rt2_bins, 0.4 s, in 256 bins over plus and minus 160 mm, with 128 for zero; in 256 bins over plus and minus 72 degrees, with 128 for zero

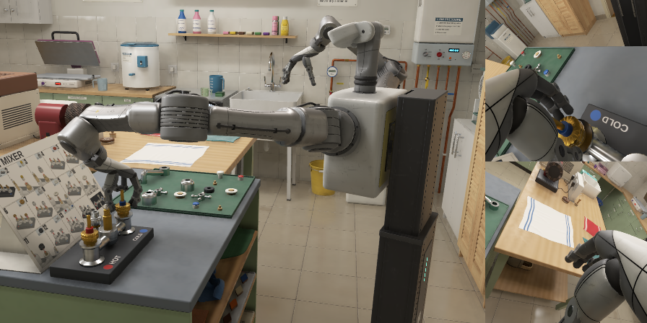R 446 -400 1238, 0 0 -100, 100 0 0, 104, tips 9 -10 133, 25 112 135, 7 113 135, -11 113 131. L 557 485 974, -1 1 -100, 23 97 1, 46, tips 14 -20 134, 26 -82 135, 7 -81 135, -11 -44 71. Base. Camera -351 1361 1464, 49 -82 -28, -86 -52 2

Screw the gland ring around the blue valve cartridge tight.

0 128 128 128 128 128 128 0 128 128 128 128 128 128 128 128 128 128 128 128 128 127 128 129 128 210 144 128 128 128 128 128 128 128 128 128 128 128 128 128 128 128
